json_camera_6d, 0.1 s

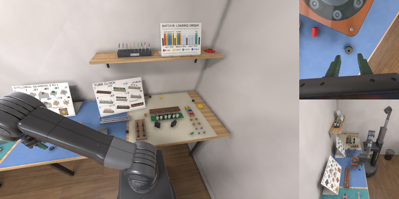R -678 293 648, 0 75 67, 62 53 -59, 40. Base. Head -9 41. Camera 723, 0 -75 -66
{"arm": {"position": [-0.678, 0.293, 0.648], "rotation": [0.788, -0.408, 0.461, 0.615, 0.527, -0.586], "gripper": 0.040}, "base": [0.000, 0.000, 0.000], "head": [-0.149, 0.722]}

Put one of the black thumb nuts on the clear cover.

{"arm": {"position": [-0.678, 0.297, 0.652], "rotation": [0.788, -0.408, 0.461, 0.616, 0.527, -0.586], "gripper": 0.040}, "base": [0.000, 0.000, 0.000], "head": [-0.149, 0.722]}
